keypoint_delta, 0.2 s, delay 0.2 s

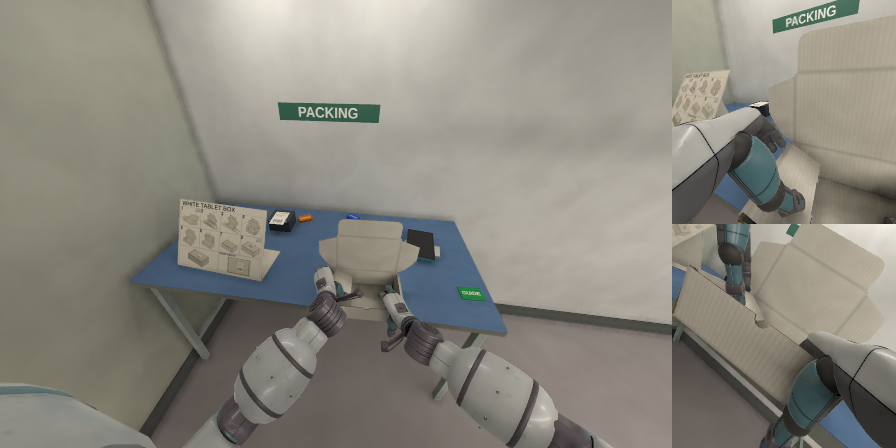R 189 760 494, -5 92 39, -11 -39 91, 119, tips 21 -14 151, 30 126 155, 6 130 154. L 3 664 550, 32 80 50, 53 29 -80, 83, tips 25 -6 154, 30 -109 155, 6 -110 154. Base. Head 17 36. Camera 1551, 0 58 81, 100 0 0

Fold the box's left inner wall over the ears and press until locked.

R501511503499494497502517479t500500500i501487503m499492501 L502506501497504502484501503t496502499i500500500m500500500
